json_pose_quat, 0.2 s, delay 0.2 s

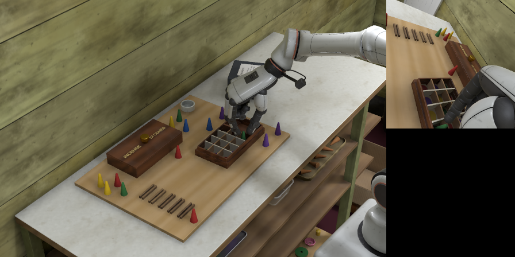R 536 41 67, 3 4 -100, 62 79 4, 4, tips 22 48 177, 22 85 178, 9 62 106, -14 57 94, -30 55 83. Camera -393 1241 1182, 55 -59 -59, -74 -68 -2
{"arm": {"position": [0.536, 0.041, 0.067], "rotation": [0.006, 0.327, 0.945, 0.021], "gripper": 0.004, "thumb": [0.022, 0.048, 0.177], "index": [0.022, 0.085, 0.178], "middle": [0.009, 0.062, 0.106], "ring": [-0.014, 0.057, 0.094], "little": [-0.030, 0.055, 0.083]}}

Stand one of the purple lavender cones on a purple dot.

{"arm": {"position": [0.518, 0.026, 0.093], "gripper": 0.006, "index": [0.022, 0.086, 0.178], "little": [-0.030, 0.056, 0.085]}}
